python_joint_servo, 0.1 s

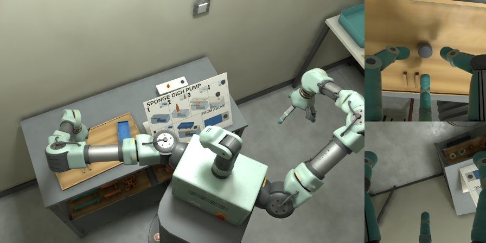R joints 136 24 -142 102 151 -71 -23, 482 -173 1140, 0 0 -100, 0 100 0, 142, tips 0 -82 147, 71 41 147, -71 41 147. L joints 87 125 -121 99 -113 67 -45, 47 658 869, 0 0 -100, 100 -3 0, 52, tips 0 34 147, 30 -17 146, -30 -17 147. Torso joints 442. Base. Camera -441 -21 2477, 44 17 -88, 43 -90 4
right.servo_j([2.377, 0.411, -2.472, 1.786, 2.627, -1.236, -0.398])
right.gripper.move(0.142)
right.move_thumb(0.000, -0.082, 0.147)
right.move_index(0.071, 0.041, 0.147)
right.move_middle(-0.071, 0.041, 0.147)
left.servo_j([1.525, 2.189, -2.115, 1.731, -1.966, 1.162, -0.793])
left.gripper.move(0.052)
left.move_thumb(0.000, 0.034, 0.147)
left.move_index(0.030, -0.017, 0.146)
left.move_middle(-0.030, -0.017, 0.147)
torso.move(0.442)
base.move(0.000, 0.000, 0.000)

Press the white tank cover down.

left.servo_j([1.536, 2.183, -2.132, 1.724, -1.968, 1.153, -0.786])
left.gripper.move(0.045)
left.move_thumb(0.000, 0.029, 0.147)
left.move_index(0.026, -0.014, 0.146)
left.move_middle(-0.025, -0.014, 0.147)
